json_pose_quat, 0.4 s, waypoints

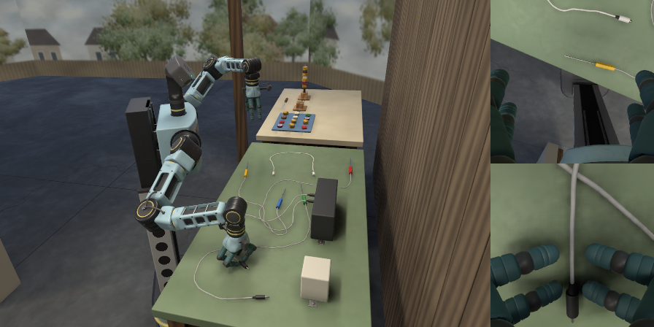R 203 -555 -7, -3 5 -100, 86 52 0, 19, tips 19 -17 109, 19 17 109, -19 17 108, -19 -17 108. L 393 120 276, 0 0 -100, 0 -100 0, 112, tips 19 66 131, 19 -66 131, -19 -66 131, -19 66 131. Base. Camera 130 -1472 853, 12 88 -47, 99 -16 -5
{"right": {"position": [0.203, -0.555, -0.007], "rotation": [0.026, -0.492, -0.870, -0.014], "gripper": 0.019, "thumb": [0.019, -0.017, 0.109], "index": [0.019, 0.017, 0.109], "middle": [-0.019, 0.017, 0.108], "ring": [-0.019, -0.017, 0.108]}, "left": {"position": [0.393, 0.120, 0.276], "rotation": [0.000, 1.000, 0.001, -0.001], "gripper": 0.112, "thumb": [0.019, 0.066, 0.131], "index": [0.019, -0.066, 0.131], "middle": [-0.019, -0.066, 0.131], "ring": [-0.019, 0.066, 0.131]}, "base": [0.000, 0.000, 0.000]}

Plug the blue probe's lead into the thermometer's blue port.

{"right": {"position": [0.203, -0.555, -0.010], "rotation": [0.032, -0.488, -0.872, -0.016], "gripper": 0.007, "thumb": [0.019, -0.010, 0.109], "index": [0.019, 0.011, 0.109], "middle": [-0.019, 0.011, 0.109], "ring": [-0.019, -0.011, 0.109]}, "left": {"position": [0.394, 0.119, 0.276]}}
